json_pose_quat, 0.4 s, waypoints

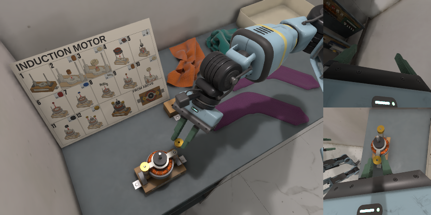R 397 -307 977, 32 49 -81, 84 -55 0, 24. L 172 197 652, 63 -16 -76, 18 98 -6, 110. Base. Camera 411 -63 1507, 8 -54 -84, -99 -15 0
{"right": {"position": [0.397, -0.307, 0.977], "rotation": [0.149, -0.837, -0.451, -0.272], "gripper": 0.024}, "left": {"position": [0.172, 0.197, 0.652], "rotation": [0.340, 0.075, 0.936, -0.057], "gripper": 0.110}, "base": [0.000, 0.000, 0.000]}

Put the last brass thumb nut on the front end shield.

{"right": {"position": [0.403, -0.296, 0.974], "rotation": [0.149, -0.837, -0.450, -0.272], "gripper": 0.019}}
